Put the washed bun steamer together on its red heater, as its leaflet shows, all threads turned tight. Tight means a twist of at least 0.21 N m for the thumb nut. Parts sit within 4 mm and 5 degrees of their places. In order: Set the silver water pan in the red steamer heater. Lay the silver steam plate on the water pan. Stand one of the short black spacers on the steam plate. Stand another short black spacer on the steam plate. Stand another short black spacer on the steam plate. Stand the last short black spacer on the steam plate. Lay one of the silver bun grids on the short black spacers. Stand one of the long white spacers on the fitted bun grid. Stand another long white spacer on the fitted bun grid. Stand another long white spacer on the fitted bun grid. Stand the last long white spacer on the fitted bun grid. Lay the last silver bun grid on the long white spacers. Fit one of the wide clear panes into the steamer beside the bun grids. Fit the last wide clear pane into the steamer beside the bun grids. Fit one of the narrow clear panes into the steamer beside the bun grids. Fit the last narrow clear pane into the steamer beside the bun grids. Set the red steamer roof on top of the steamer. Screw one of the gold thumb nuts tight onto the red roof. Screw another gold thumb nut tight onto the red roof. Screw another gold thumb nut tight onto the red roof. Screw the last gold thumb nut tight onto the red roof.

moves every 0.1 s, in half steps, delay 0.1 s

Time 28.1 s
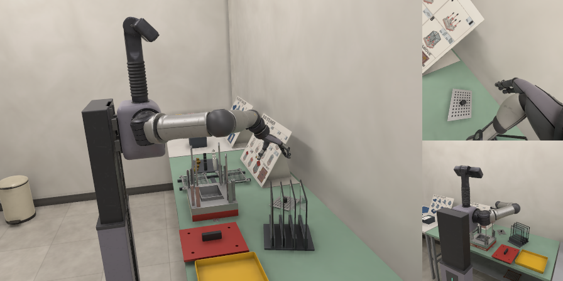C517 R553625586497600500598503518081t513480598i517598600m503600599r489600596e500567514

Rt500501501i501500499m501499501r500497501
Rt500504503i502496502m501496503r500477504
Rt502507504i502493503m502493504r501444489
Rt501509504i502494503m501491505r502441468
Rt500507503r502458459
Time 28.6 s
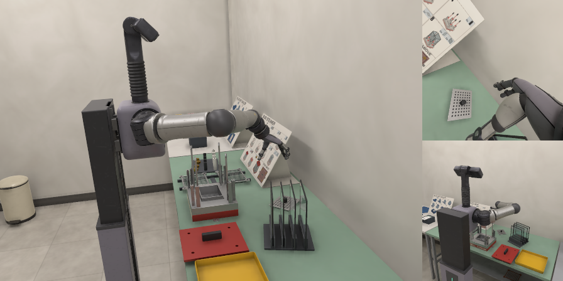C517 R553625586497600500598503518081t513484601i519591604m505595602r490560596e500567514

Rr502486469
hold
Rr500500494
R500506502500504500500t500510501i500494501m501494500
